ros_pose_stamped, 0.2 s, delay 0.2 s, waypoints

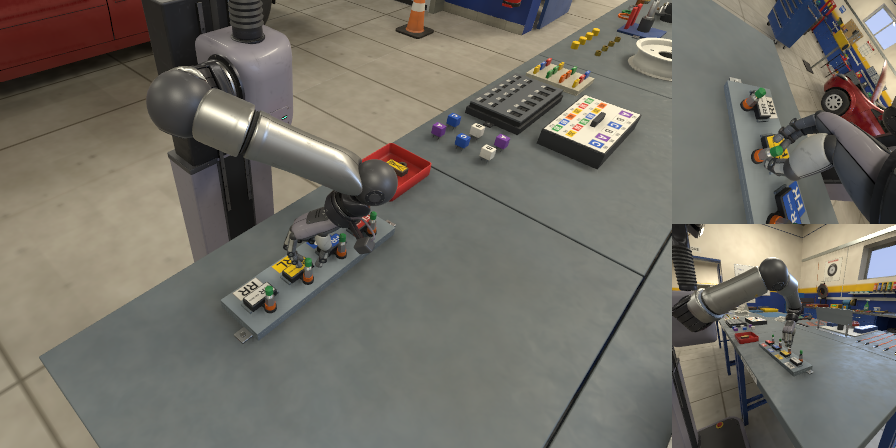R 429 -190 924, 1 0 -100, -81 -59 0, 21, tips 12 22 105, 20 56 106, 6 56 105, -8 34 56. Base. Camera 830 -577 1524, -49 55 -68, 72 69 4
pose: {position: {x: 0.4294, y: -0.1901, z: 0.9243}, orientation: {x: -0.891, y: 0.454, z: -0.002, w: 0.001}}
gripper: {position: 0.0212}
thumb: {thumb_x: 0.0123, thumb_y: 0.0222, thumb_z: 0.1048}
index: {index_x: 0.0202, index_y: 0.0558, index_z: 0.1056}
middle: {middle_x: 0.0055, middle_y: 0.0561, middle_z: 0.1049}
ring: {ring_x: -0.0085, ring_y: 0.0338, ring_z: 0.0555}
base: {forward: 0.0000, left: 0.0000, turn_left: 0.000}

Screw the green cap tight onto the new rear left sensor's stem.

pose: {position: {x: 0.4289, y: -0.1904, z: 0.9237}, orientation: {x: -0.984, y: 0.178, z: -0.002, w: 0.002}}
gripper: {position: 0.0216}
thumb: {thumb_x: 0.0124, thumb_y: 0.0222, thumb_z: 0.1048}
index: {index_x: 0.0201, index_y: 0.0566, index_z: 0.1055}
middle: {middle_x: 0.0055, middle_y: 0.0562, middle_z: 0.1049}
ring: {ring_x: -0.0084, ring_y: 0.0339, ring_z: 0.0548}
base: {forward: 0.0006, left: 0.0008, turn_left: 0.000}
